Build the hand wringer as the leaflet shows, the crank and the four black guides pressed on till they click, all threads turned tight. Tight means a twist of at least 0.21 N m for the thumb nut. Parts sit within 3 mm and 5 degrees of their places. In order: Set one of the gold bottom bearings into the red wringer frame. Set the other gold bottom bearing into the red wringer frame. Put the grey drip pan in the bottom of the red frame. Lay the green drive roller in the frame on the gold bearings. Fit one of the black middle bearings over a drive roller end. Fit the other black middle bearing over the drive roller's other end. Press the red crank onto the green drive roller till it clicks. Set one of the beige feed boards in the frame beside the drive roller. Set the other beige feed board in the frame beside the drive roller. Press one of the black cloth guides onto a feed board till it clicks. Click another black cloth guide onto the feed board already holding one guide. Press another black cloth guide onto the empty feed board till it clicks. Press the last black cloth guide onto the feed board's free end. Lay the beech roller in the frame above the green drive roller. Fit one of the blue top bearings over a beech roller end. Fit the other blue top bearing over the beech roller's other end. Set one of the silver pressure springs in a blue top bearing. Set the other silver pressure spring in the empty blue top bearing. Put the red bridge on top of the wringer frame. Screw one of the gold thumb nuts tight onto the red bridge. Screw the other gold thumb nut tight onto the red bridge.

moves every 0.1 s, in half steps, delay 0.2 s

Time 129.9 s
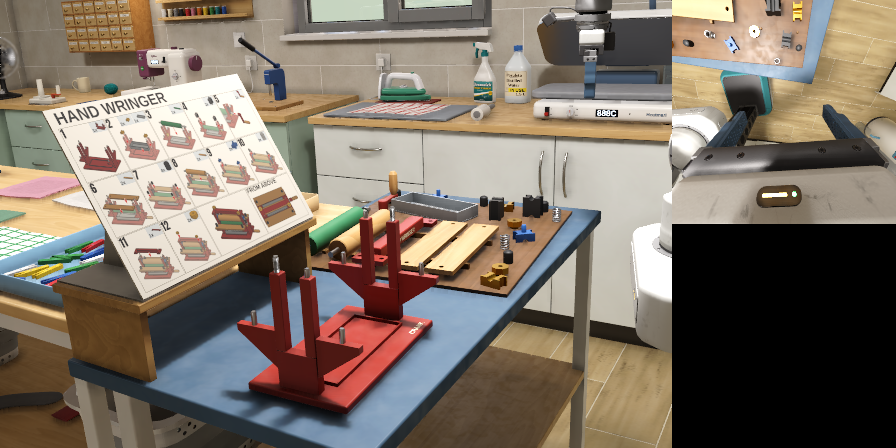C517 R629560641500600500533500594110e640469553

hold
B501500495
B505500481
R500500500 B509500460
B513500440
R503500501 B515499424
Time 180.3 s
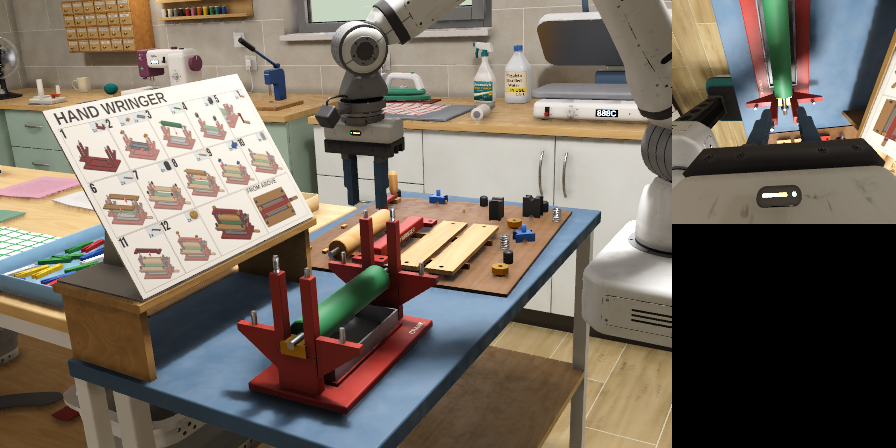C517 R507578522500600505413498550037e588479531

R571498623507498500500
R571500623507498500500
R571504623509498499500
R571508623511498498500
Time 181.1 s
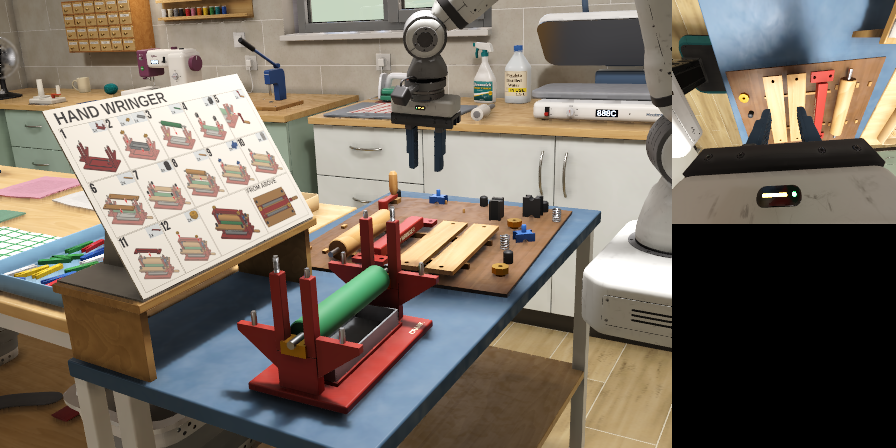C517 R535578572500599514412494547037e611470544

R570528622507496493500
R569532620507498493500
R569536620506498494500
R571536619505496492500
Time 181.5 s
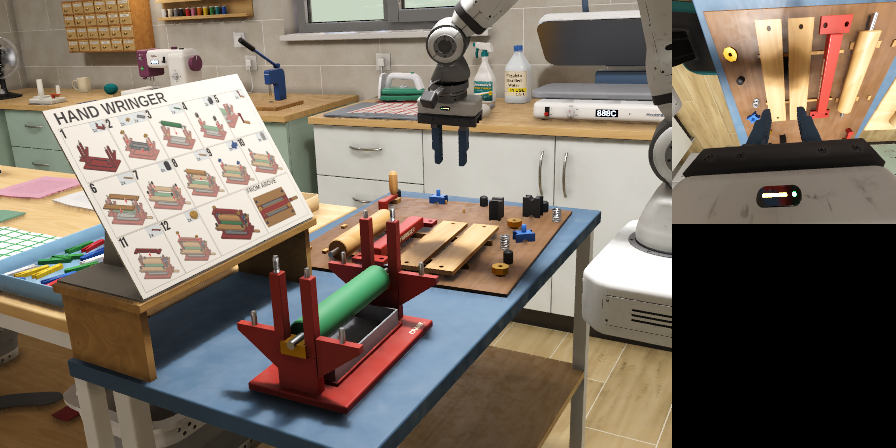C517 R550582597503598517411495545037e615469549

R571536619505496492500
R569538620503498493500
R568540618502498496500
R568544618502498496500
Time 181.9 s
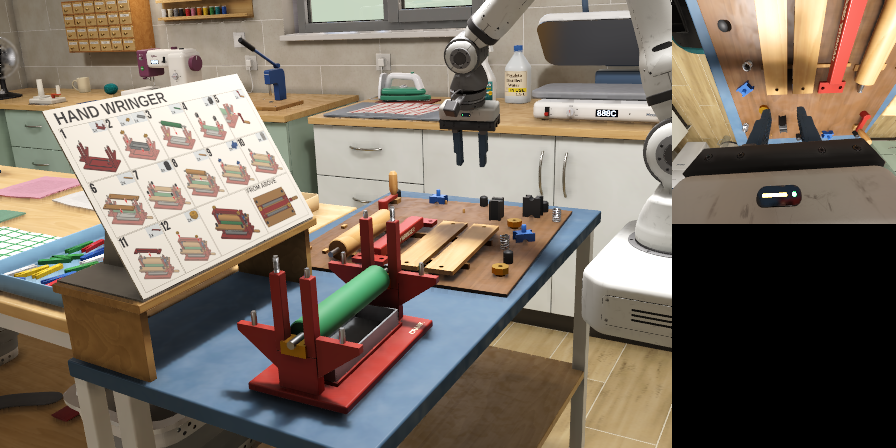C517 R564590621507598520410498543037e613471559

R566550615502498496500
R557564601
R546574582
R528574551
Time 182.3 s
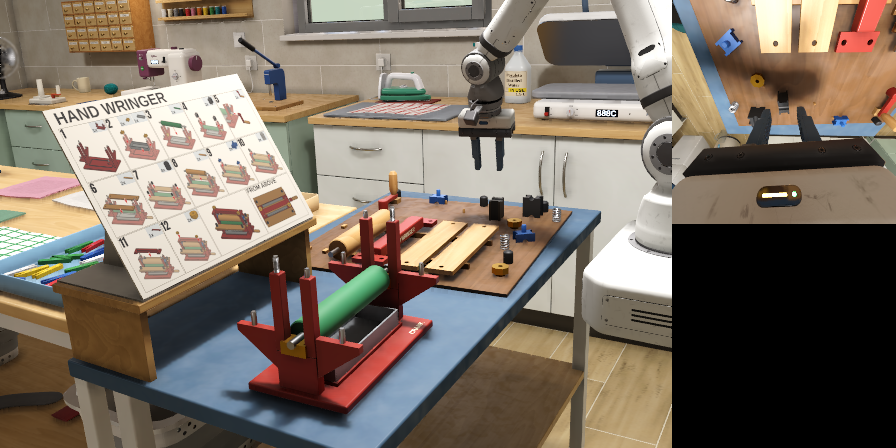C517 R577599644509598520409500542037e611476574

R511562524
R503538508
hold
hold
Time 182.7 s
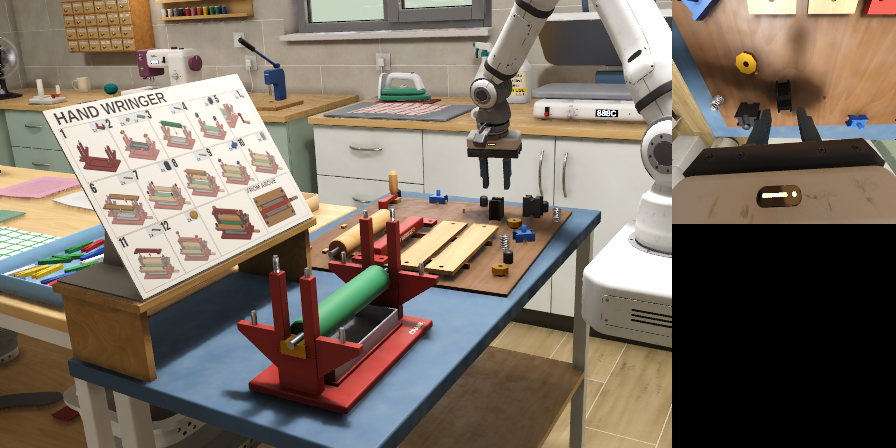C517 R582613653510598520409500542037e608483587

hold
R497516499
R497532499
R499538498
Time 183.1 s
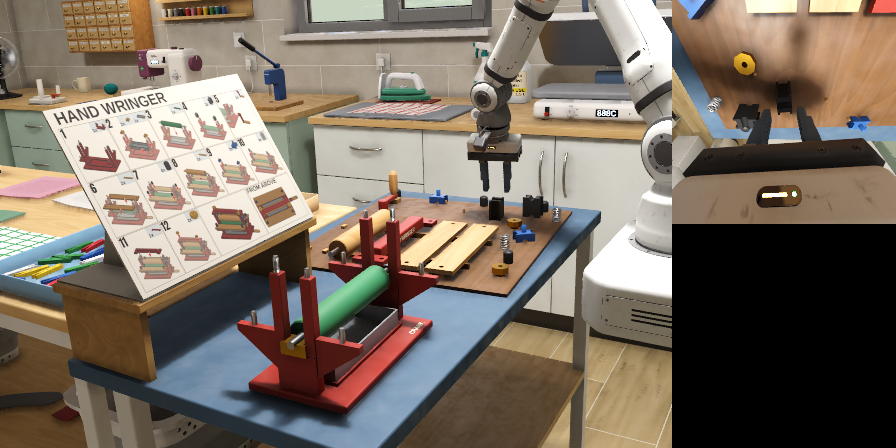C517 R583613653509597521409500542037e607484588

R500532500
R502518499
hold
hold
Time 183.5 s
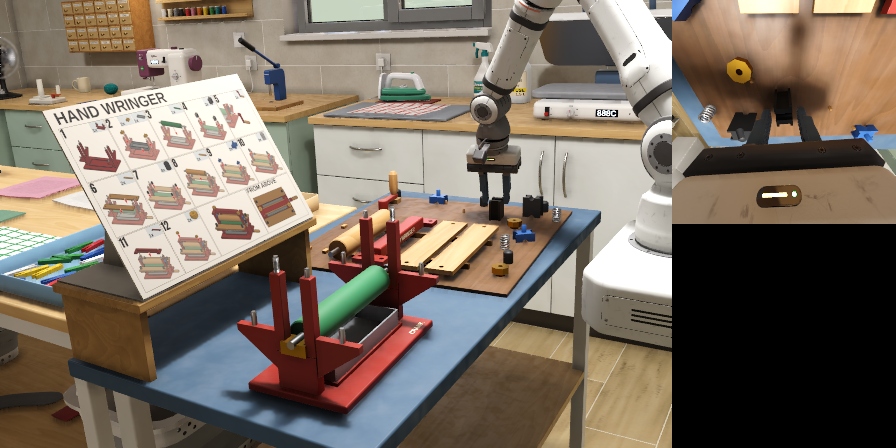C517 R582620653510597520409500542037e605487592

R500498500500500500463
hold
hold
hold
hold
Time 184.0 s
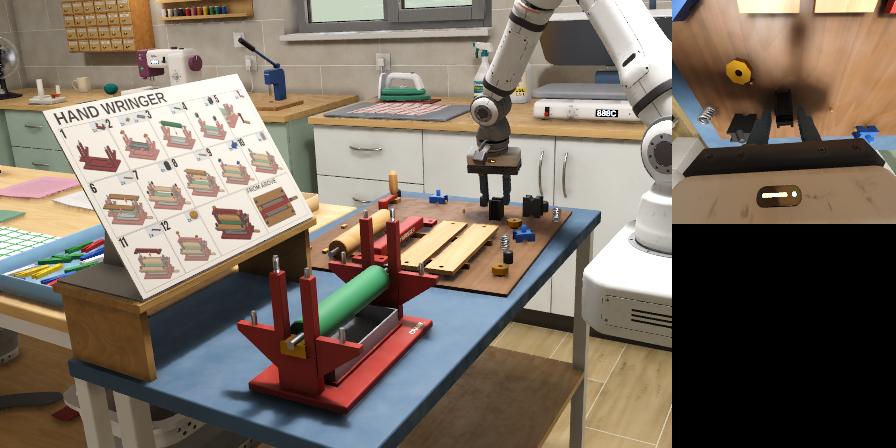C517 R582621653510597520409500542035e605488592

hold
hold
hold
R499476498
R496450493
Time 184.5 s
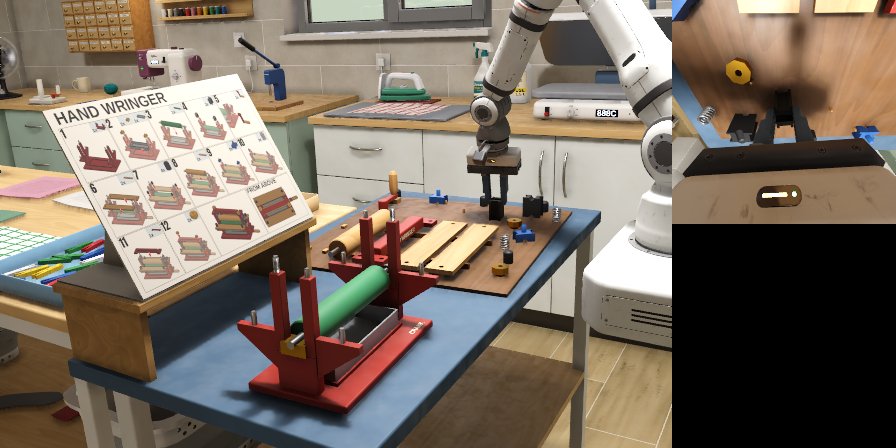C517 R582621653510597520409500542024e605488592

R485428474500502500500
R473422451500506500500
R455426424501514502500
R443436406501522504500
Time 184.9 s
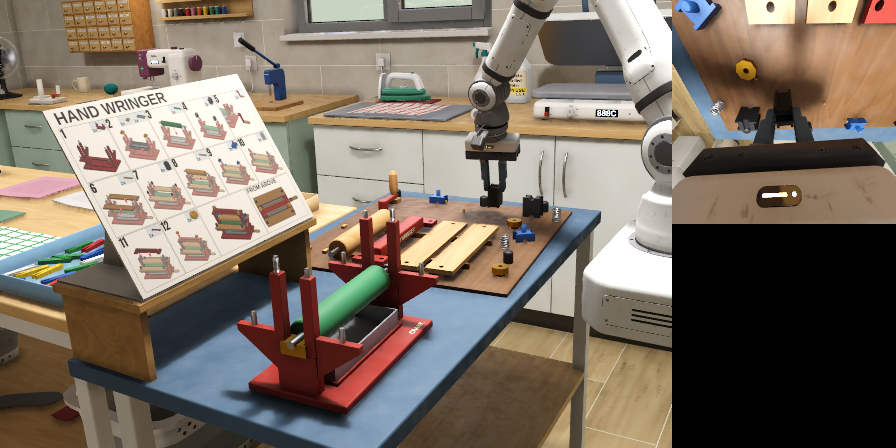C517 R580610649510597521410500543024e607483587

R437448396500532507500
R434456392498540508500
R433460391498548511500
R433460391498556511500
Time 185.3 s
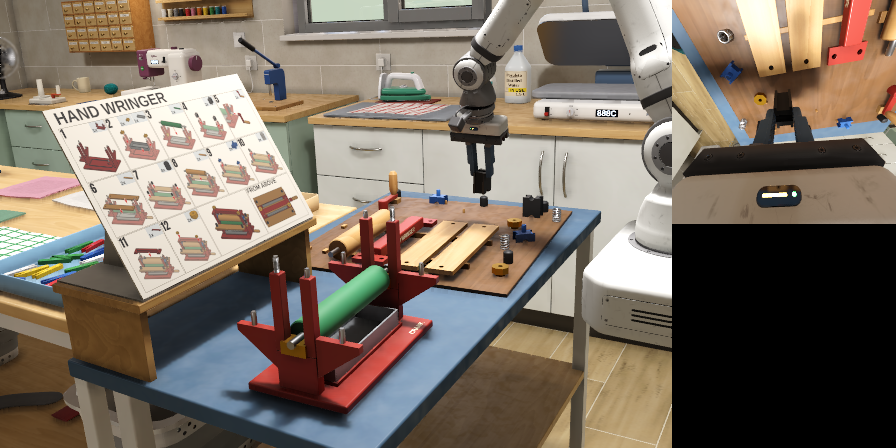C517 R569597630510597520419497558024e608476570

R433460391497560509500
R432460389495564510500
R432460389494566509500
R434458388493566507500
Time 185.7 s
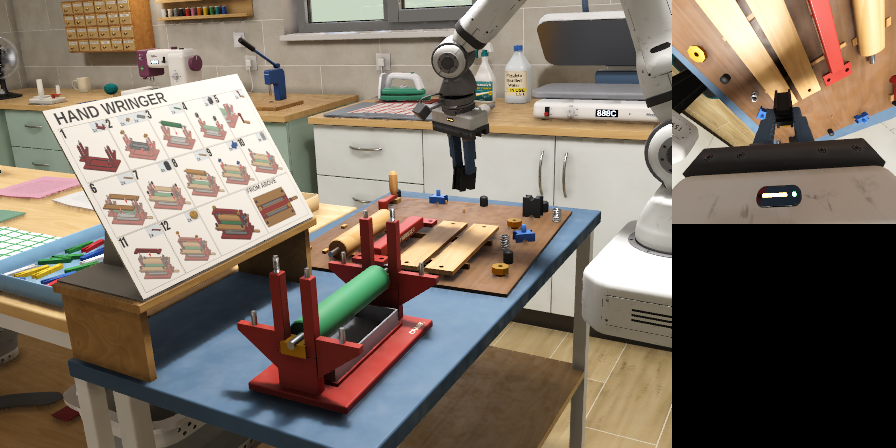C517 R556589608511598515447493585024e609472559

R432458389491566504500
R434460388489564502500
R435460390490560499500
R437460389491558497500
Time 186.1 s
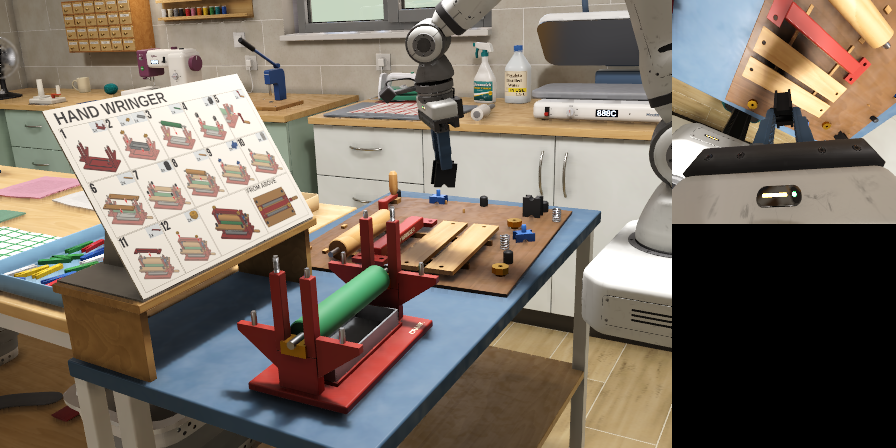C517 R542580585511599506491495599024e609471551

R435458390491552494500
R434458388492546491500
R434460388493540490500
R435460390495532489500
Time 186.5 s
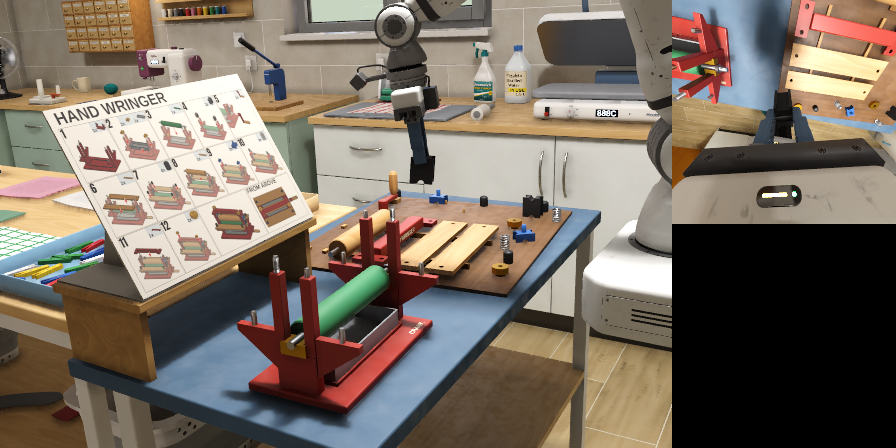C517 R530572563515599496529500596024e604472547

R435466390495524492500
R436476391497516495500
R443510406498510497500
R453542425
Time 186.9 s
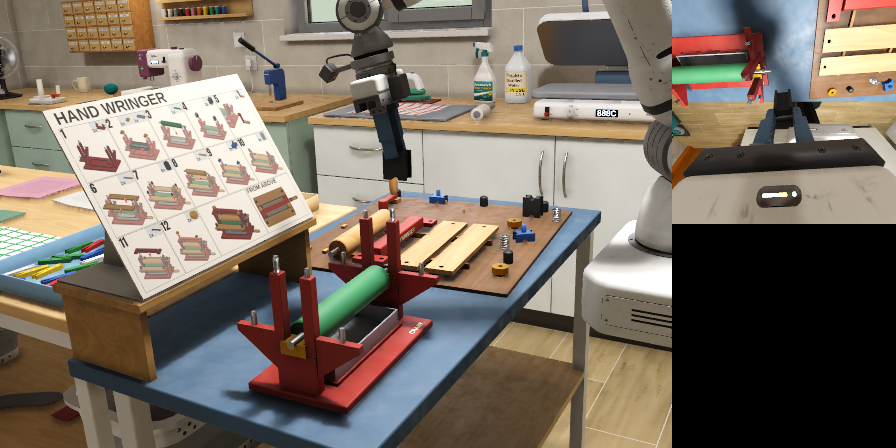C517 R517564540520597489548500588024e595475542

R473558458
R490552485
R500532500
hold
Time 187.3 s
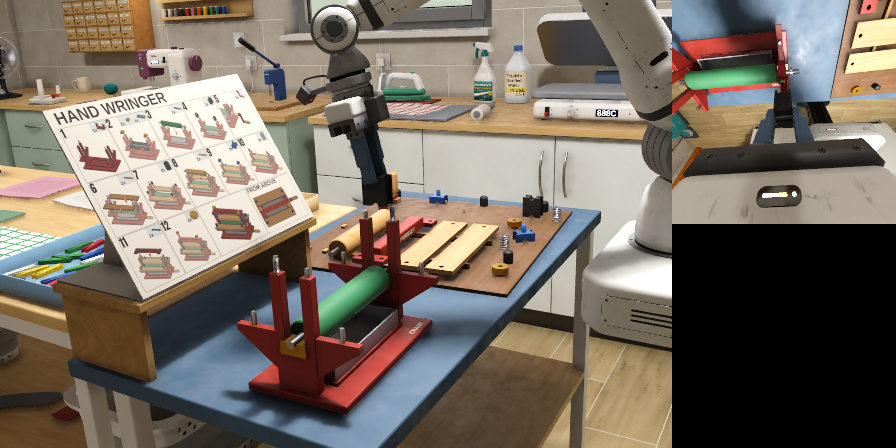C517 R509572527521597488550499586024e585481537

hold
hold
hold
R501504502
R503508501501500502500
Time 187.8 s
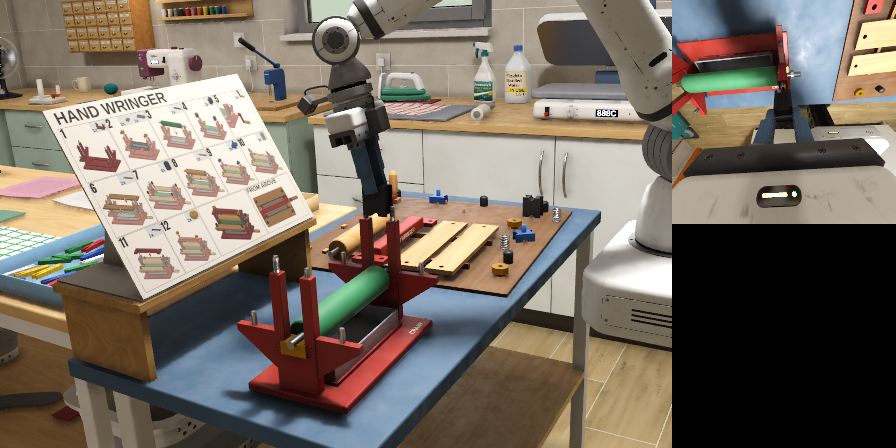C517 R509575527521597488550500586024e583481537

R503512501
R500510500
R499510498
R500510500
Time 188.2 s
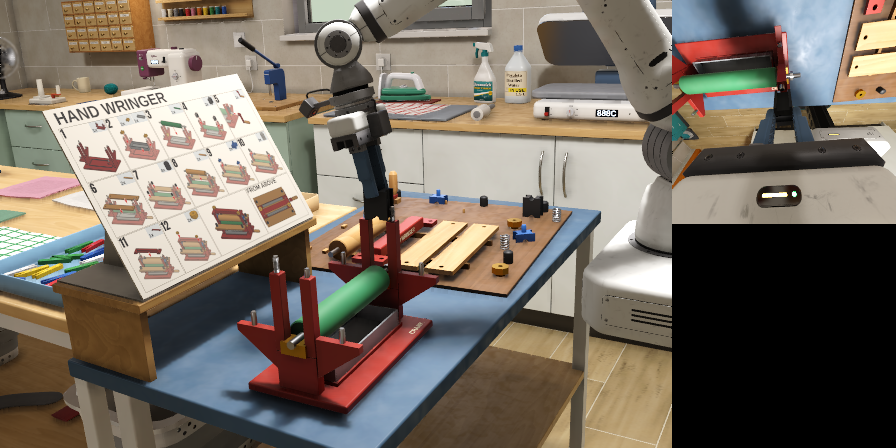C517 R509577527520597489550500586024e583481537

hold
R500502500
hold
hold
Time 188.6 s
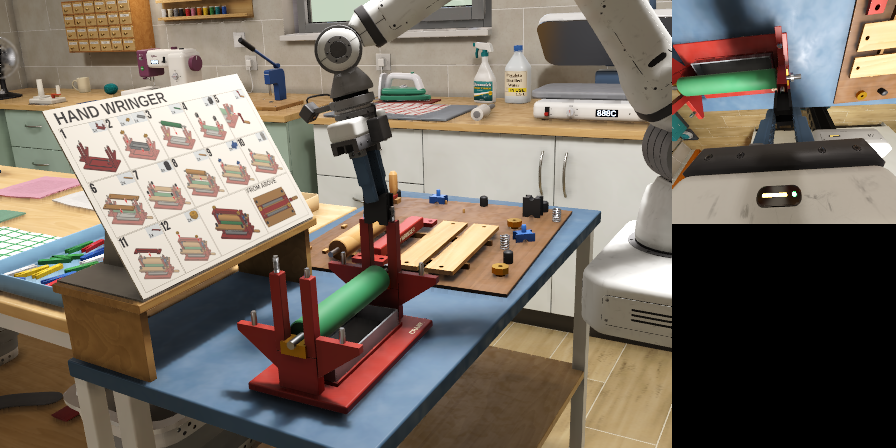C517 R509578527520597489550500586024e583482537

R500512500
R503526501
R503540501
R500548500
R500554500
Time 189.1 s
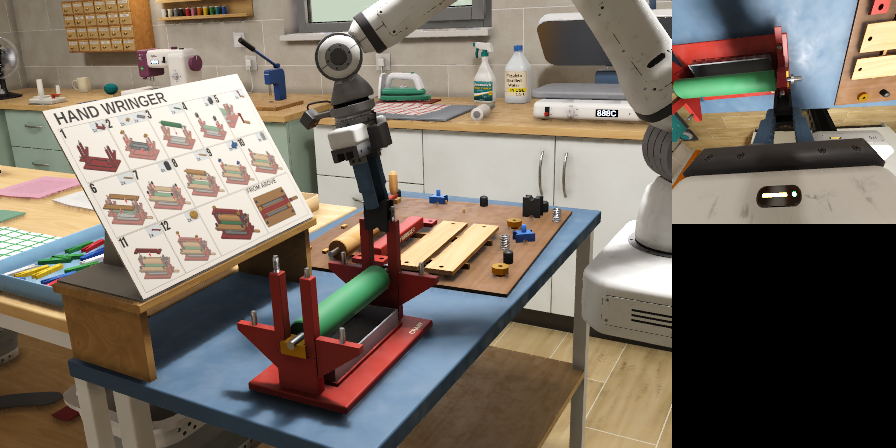C517 R509582527520597489550500586024e582482537

R500556500
R500552500
R500548500
R500540500
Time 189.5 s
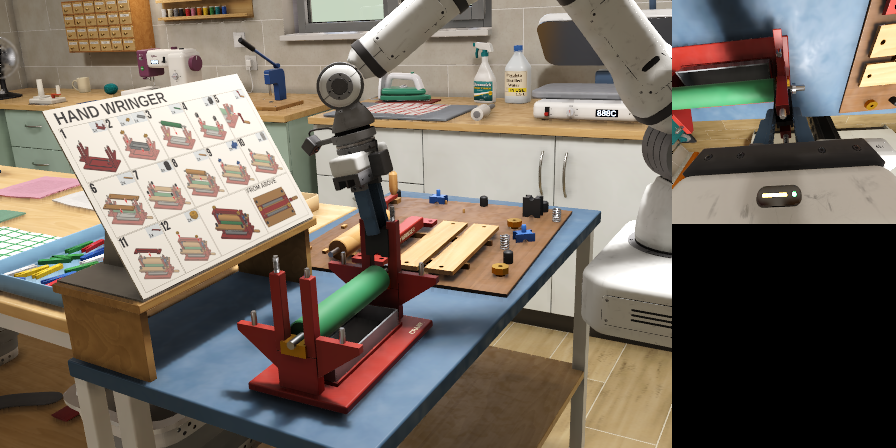C517 R509593527520597489550500586024e578485537

R500530500
R500516500
hold
hold
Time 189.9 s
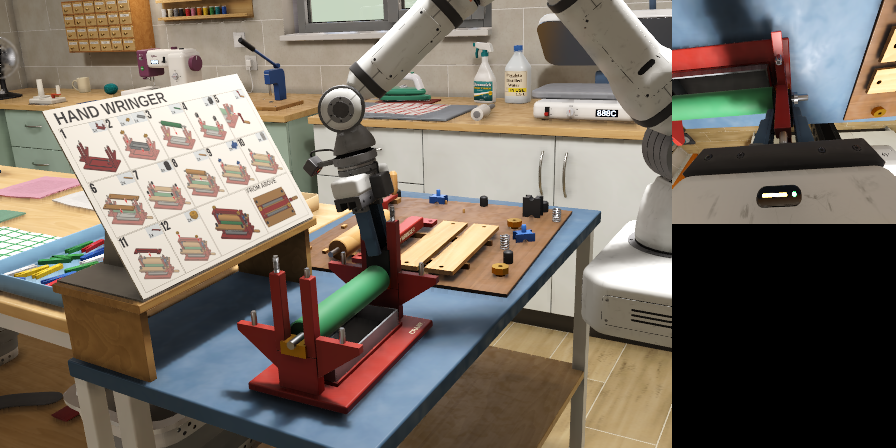C517 R510601527520597489550500586024e574488537

R500500500500500500510
hold
hold
hold
R500500500
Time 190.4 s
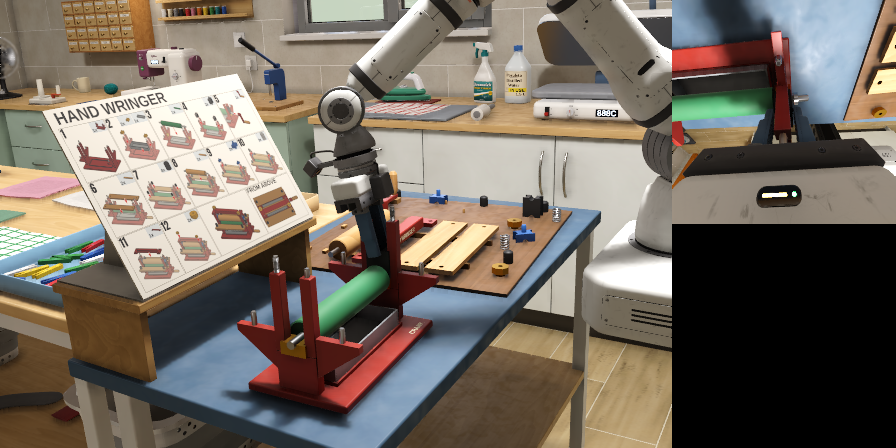C517 R510601527520597488550500586031e573488537

hold
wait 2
R500472500
R500442500
R500414500
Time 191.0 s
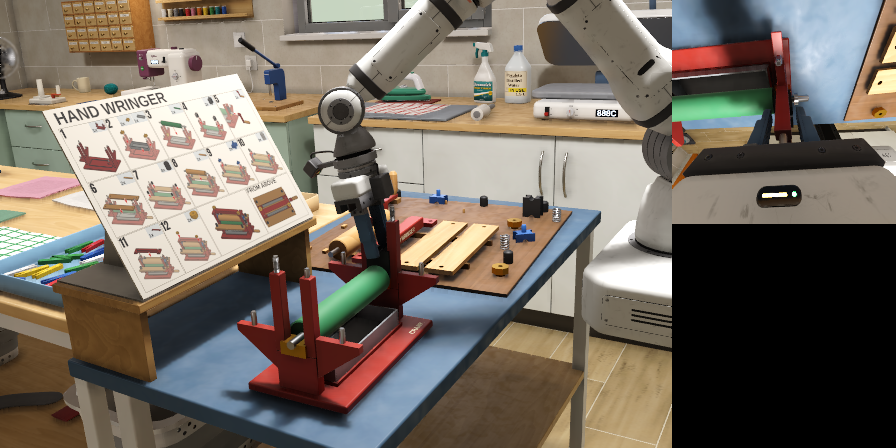C517 R510601527520597488550500586034e573488537

R505404504
R518404520500502500500
R535414542502504499503
R557448573503514498500
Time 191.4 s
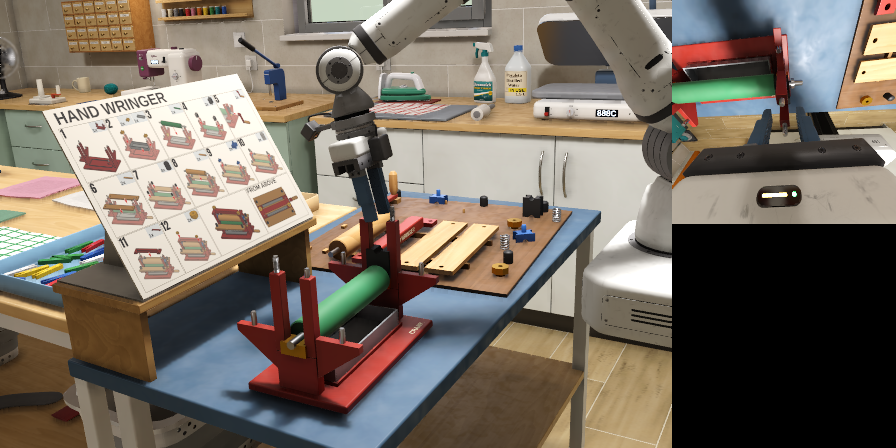C517 R510583528520597489550500586034e580483537

R572484596506528498500
R581510609509546496500
R582520611513562494500
R581526609516576492500
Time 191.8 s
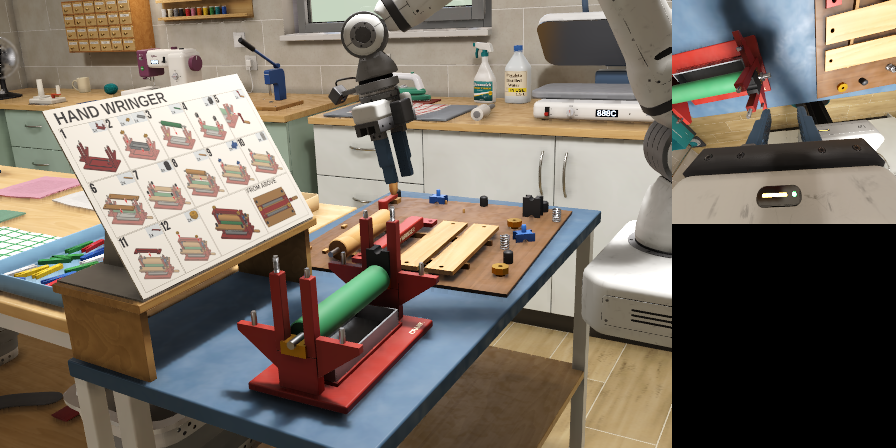C517 R522575544519598489562497578037e593476542

R580528608519586492500
R577524603519590492500
R575522597518594491500
R570522593520594490500
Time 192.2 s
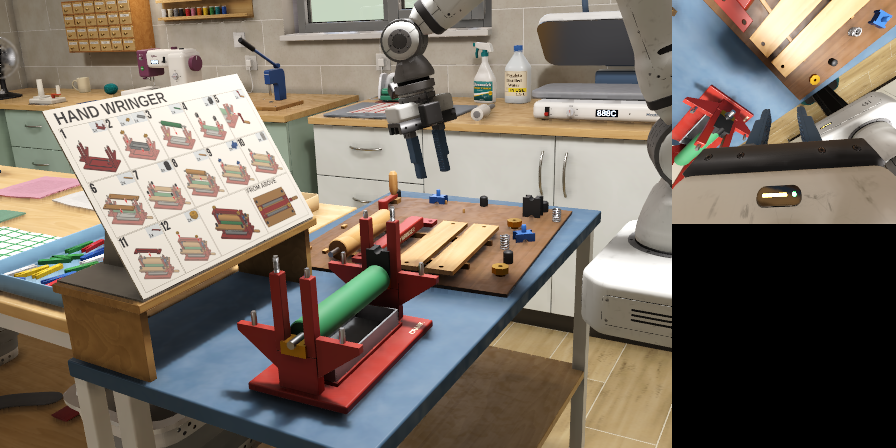C517 R538580566517598489593487534037e603473548

R566522590520596490500
R565522589518596491500
R566522586518594491500
R566522586518594488500
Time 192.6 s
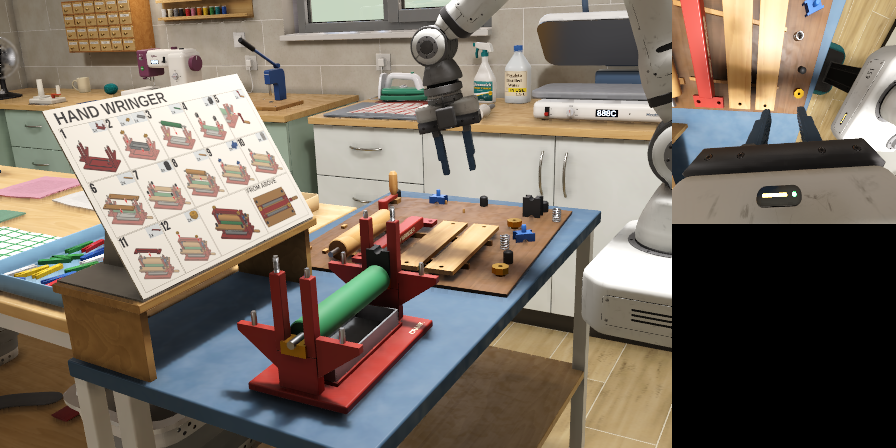C517 R552584585517598490592481467037e609471553

R565520589518594488500
R567522592517596489500
R570522595517596489500
R575524599516594487500
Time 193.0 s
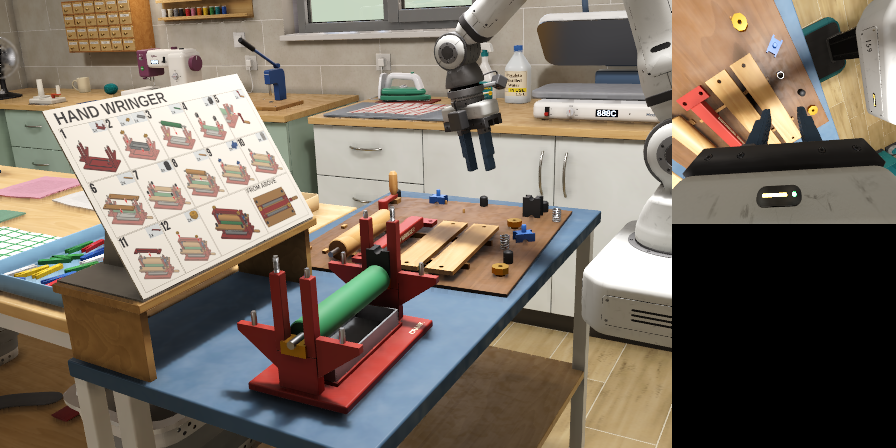C517 R566588603517598490550482415037e611472559

R576524605516590487500
R580526608516584487500
R581528609514574488500
R581532609512558492500
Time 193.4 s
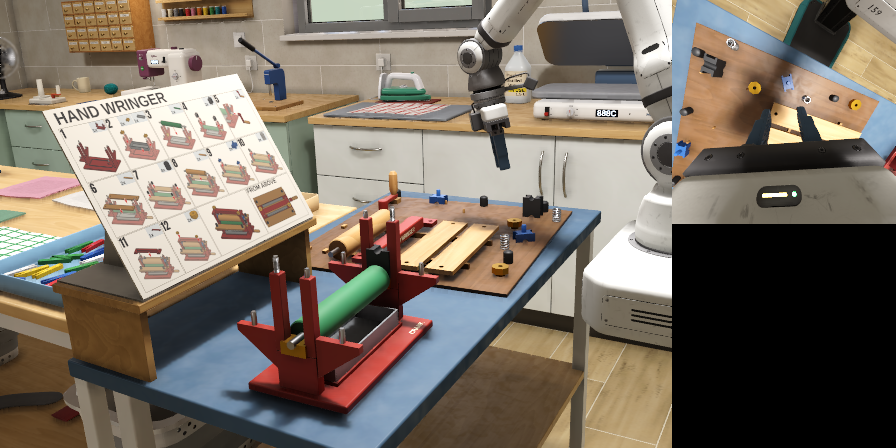C517 R581593623518598488487490401037e612475570

R578538609510544493500
R571552597507528496500
R557566580502514496500
R535570549
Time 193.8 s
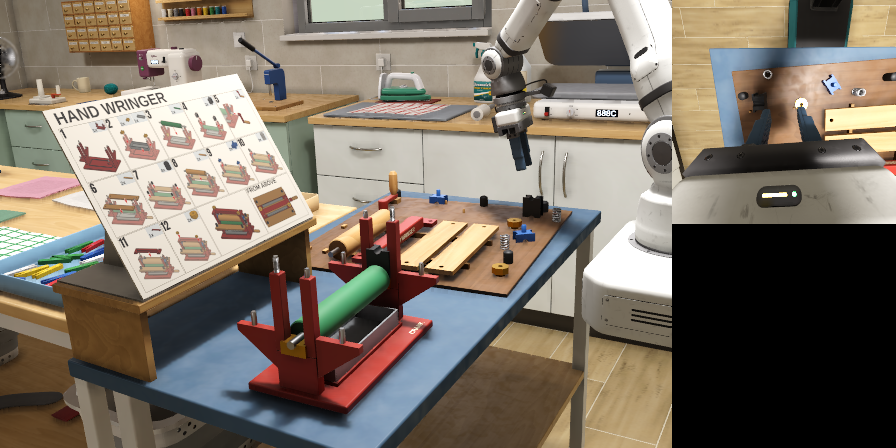C517 R597600645519597488450499414037e614480585

R514560525
R502536506
hold
hold
